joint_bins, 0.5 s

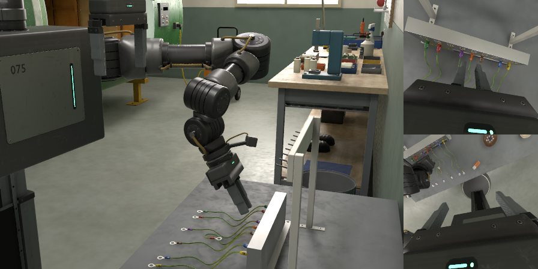R joints 153 2 -99 109 -53 56 -148, 316 21 454, 0 0 -100, 0 -100 0, 110. L joints 93 34 -111 134 -82 -40 22, 477 252 104, 49 5 -87, 19 -98 4, 21. Torso joints 759. Camera 862 -665 574, -46 84 -28, 88 48 0

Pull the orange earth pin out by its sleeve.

128 128 128 129 128 127 128 255 130 122 121 123 131 127 123 49 129
